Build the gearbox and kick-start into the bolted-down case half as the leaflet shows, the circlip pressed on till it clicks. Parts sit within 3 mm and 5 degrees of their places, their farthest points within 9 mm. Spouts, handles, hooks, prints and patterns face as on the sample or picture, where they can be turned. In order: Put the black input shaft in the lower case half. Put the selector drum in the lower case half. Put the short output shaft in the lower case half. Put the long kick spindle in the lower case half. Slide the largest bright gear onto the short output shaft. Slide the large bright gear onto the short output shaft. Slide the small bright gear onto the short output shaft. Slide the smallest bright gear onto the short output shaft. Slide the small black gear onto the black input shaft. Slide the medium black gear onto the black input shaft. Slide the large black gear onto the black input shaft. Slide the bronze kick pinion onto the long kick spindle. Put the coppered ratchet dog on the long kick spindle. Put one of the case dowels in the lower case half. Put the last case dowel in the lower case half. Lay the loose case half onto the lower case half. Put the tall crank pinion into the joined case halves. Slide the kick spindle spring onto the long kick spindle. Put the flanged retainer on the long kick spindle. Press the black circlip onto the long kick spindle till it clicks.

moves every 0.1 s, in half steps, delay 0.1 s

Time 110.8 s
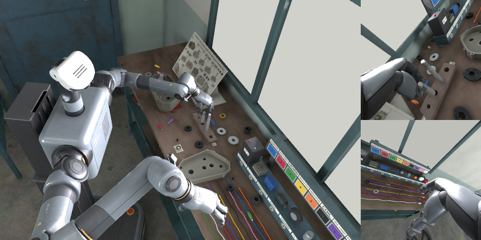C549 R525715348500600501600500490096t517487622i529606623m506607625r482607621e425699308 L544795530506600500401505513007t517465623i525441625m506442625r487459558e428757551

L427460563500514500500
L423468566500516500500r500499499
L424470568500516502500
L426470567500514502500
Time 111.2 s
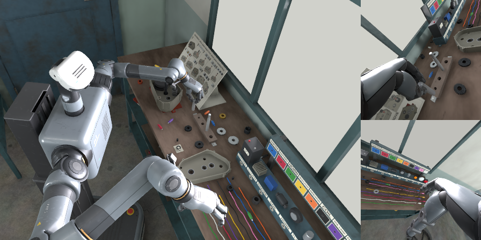C549 R524715348500600501600500490096t517487622i529606623m506607625r482607621e425699308 L528787544506600499403506524007t517465623i525441625m506442625r487458557e412751554

L426470569500516502500
L424476570500516502500
L422488570500514500500
L429518563500514500500
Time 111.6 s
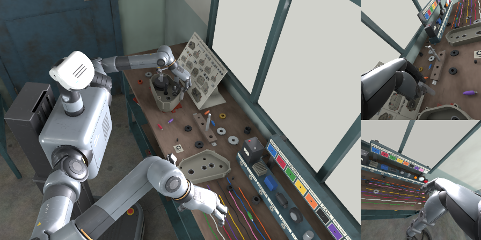C549 R525715348500600501600500490096t517487622i529606623m506607625r482607621e425699308 L512781558506600499407506535007t517465623i525441625m506442625r486458556e400750551

L438546556500512502500
L453554544500510502500
L466548532
L478534519500504502500
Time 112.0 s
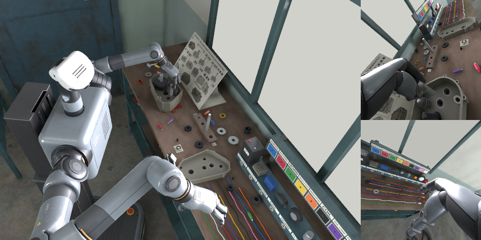C549 R525715348500600501600500490096t517487622i529606623m506607625r482607621e425699308 L500790569506600499410506543007t517465623i525441625m506442625r486458556e395753548

L487520510
L493508505
L498502502500500500500
hold
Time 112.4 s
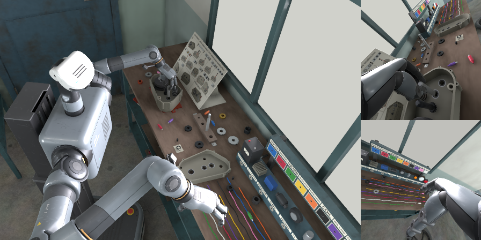C549 R525715348500600501600500490096t517487622i529606623m506607625r482607621e425699308 L497794572505600499410505544007t517465623i525441625m506442625r486458556e395753547

hold
hold
L498500500
L498504500500500498500
L498506500
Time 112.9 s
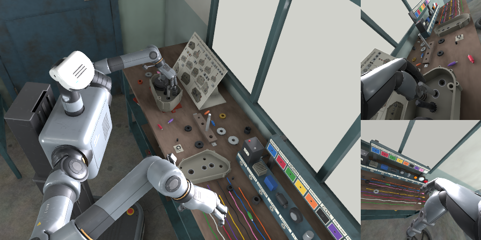C549 R525715348500600500600500490096t517487622i529606623m506607625r482607621e425699308 L497795572505600498411505544007t517465623i525441625m506442625r486458556e395753547

L500506500498500498500
L500506500498500496500
L498508500
L498508500498500498500
